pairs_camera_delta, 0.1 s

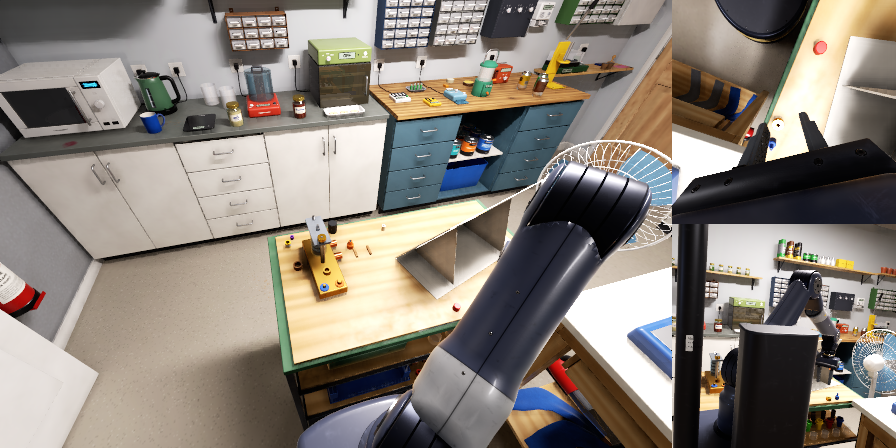R 475 163 767, -1 74 67, -82 -39 42, 44. Base. Camera 759, 0 -73 -68

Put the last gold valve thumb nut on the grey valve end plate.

position x=+32 y=+8 z=+24 rotation rx=+0.5 ry=-3.9 rz=-4.3 | base forward=+0 left=+0 turn_left=+0.0
